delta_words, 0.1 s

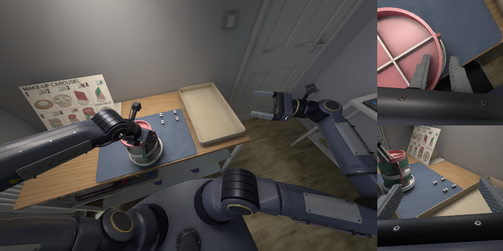R 278 365 385, -93 13 35, 34 -6 94, 110. L -174 472 287, 14 91 40, 95 -1 -31, 26. Base. Camera 688, 0 81 59, 100 0 0

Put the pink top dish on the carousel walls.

R right 0 tipaway 0 L left 1 up 12 B500500500
